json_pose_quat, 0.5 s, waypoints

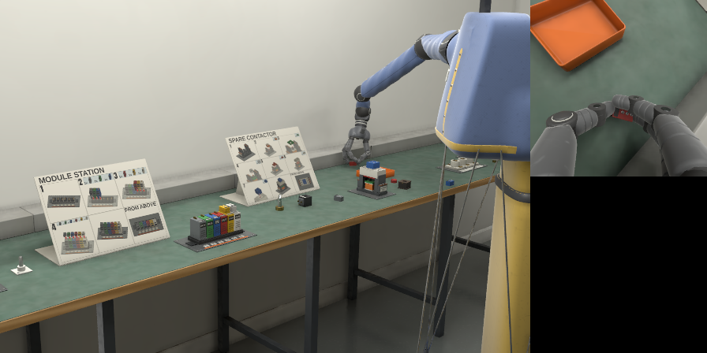R 400 -935 39, 15 41 -90, 99 1 16, 10, tips 0 -17 173, 15 -1 168, -15 32 179. Base. Camera 690 2529 853, 5 -97 -25, -100 -5 1
{"arm": {"position": [0.400, -0.935, 0.039], "rotation": [0.093, -0.674, -0.703, -0.206], "gripper": 0.010, "thumb": [0.000, -0.017, 0.173], "index": [0.015, -0.001, 0.168], "middle": [-0.015, 0.032, 0.179]}, "base": [0.000, 0.000, 0.000]}

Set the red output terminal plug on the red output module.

{"arm": {"position": [0.399, -0.935, 0.084], "rotation": [0.094, -0.673, -0.704, -0.206], "gripper": 0.018, "thumb": [0.000, -0.023, 0.176], "index": [0.015, 0.021, 0.177], "middle": [-0.015, 0.019, 0.176]}, "base": [0.000, -0.001, 0.000]}
